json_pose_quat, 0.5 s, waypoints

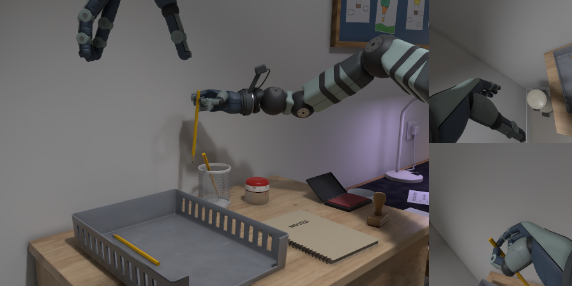R 558 -514 268, 61 79 -7, 79 -60 6, 0, tips 15 29 91, 16 44 92, 5 38 54, -8 35 48. L 561 -2 377, 0 0 -100, -100 0 0, 81, tips 13 10 103, 18 -89 104, 3 -89 105, -11 -90 102. Camera 445 464 372, 7 -98 -20, -100 -7 0
{"right": {"position": [0.558, -0.514, 0.268], "rotation": [0.283, -0.646, -0.344, -0.620], "gripper": 0.000, "thumb": [0.015, 0.029, 0.091], "index": [0.016, 0.044, 0.092], "middle": [0.005, 0.038, 0.054], "ring": [-0.008, 0.035, 0.048]}, "left": {"position": [0.561, -0.002, 0.377], "rotation": [0.000, -0.708, 0.706, 0.001], "gripper": 0.081, "thumb": [0.013, 0.010, 0.103], "index": [0.018, -0.089, 0.104], "middle": [0.003, -0.089, 0.105], "ring": [-0.011, -0.090, 0.102]}}

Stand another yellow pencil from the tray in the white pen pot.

{"right": {"position": [0.525, -0.528, 0.258], "rotation": [0.267, -0.706, -0.353, -0.553], "thumb": [0.016, 0.034, 0.088], "index": [0.017, 0.039, 0.089], "middle": [0.005, 0.037, 0.054]}}
